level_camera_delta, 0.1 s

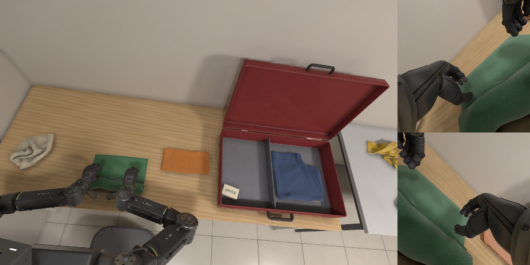R -227 1117 285, 0 96 28, 0 -28 96, 27, tips 13 21 103, 17 60 105, 3 62 105, -11 63 102, -23 65 92. L -390 1117 296, 4 96 27, -14 28 -95, 26, tips 13 -22 104, 18 -60 105, 3 -61 105, -11 -63 102, -24 -65 92. Base. Camera 1965, 11 89 45, 99 -12 0

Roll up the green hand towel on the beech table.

R501501538489501500499t500505499i500496499m500498500r500498500l500497500 L497502538489498501498t500500500i500502500m500501500r500504500l500504500
